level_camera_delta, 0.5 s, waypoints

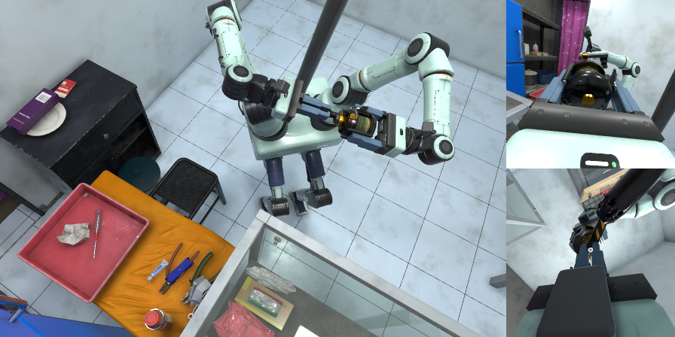R 201 640 507, 96 21 -19, 25 -28 93, 10. L 278 647 479, -96 -21 19, 20 -4 98, 76. Camera 1158, 4 88 47, 100 -4 0

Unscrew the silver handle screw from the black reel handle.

R500500499368471527491 L500499500500500501461
